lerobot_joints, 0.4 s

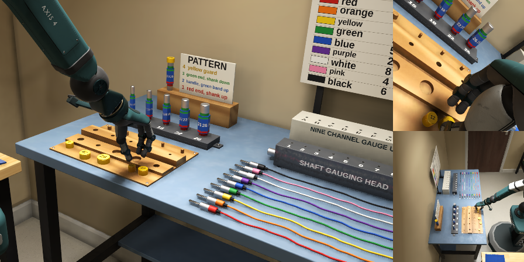R joints 11 8 138 -7 -1, 497 -67 52, 7 -2 -100, 98 -17 7, 21, tips 15 29 124, 24 65 125, 6 65 125. Torso joints 568. Base. Camera -227 -685 505, 79 49 -38, 55 -84 5
{"j1.pos": 10.5, "j2.pos": 8.4, "j3.pos": 137.8, "j4.pos": -7.2, "j5.pos": -1.2, "grip.pos": 22, "thumb_x.pos": 14.9, "thumb_y.pos": 28.6, "thumb_z.pos": 124.1, "index_x.pos": 23.7, "index_y.pos": 65.1, "index_z.pos": 125.2, "middle_x.pos": 6.2, "middle_y.pos": 64.8, "middle_z.pos": 125.4, "t1.pos": 567.5, "forward.pos": 0.0, "left.pos": 0.0, "turn_left.pos": 0.0}

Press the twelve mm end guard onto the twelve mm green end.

{"j1.pos": 9.1, "j2.pos": 11.3, "j3.pos": 138.6, "j4.pos": -10.8, "j5.pos": -1.3, "grip.pos": 22, "thumb_x.pos": 14.8, "thumb_y.pos": 28.5, "thumb_z.pos": 124.1, "index_x.pos": 23.7, "index_y.pos": 65.1, "index_z.pos": 125.2, "middle_x.pos": 6.2, "middle_y.pos": 64.9, "middle_z.pos": 125.3, "t1.pos": 567.5, "forward.pos": 0.0, "left.pos": 0.0, "turn_left.pos": 0.0}
